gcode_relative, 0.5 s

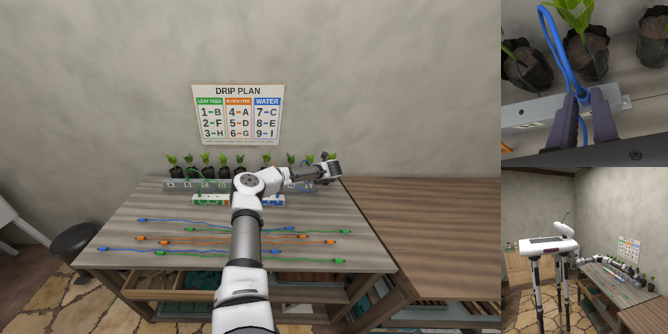R 932 -306 911, 70 -1 -71, -2 -100 0, 15. Base. Head 0 34. Camera 258 0 1434, 83 0 -57, 0 -100 0

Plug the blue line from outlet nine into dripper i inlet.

G91 G1 X7.0 Y-1.7 Z-1.4 A0.0 B0.0 C0.0 S0.0
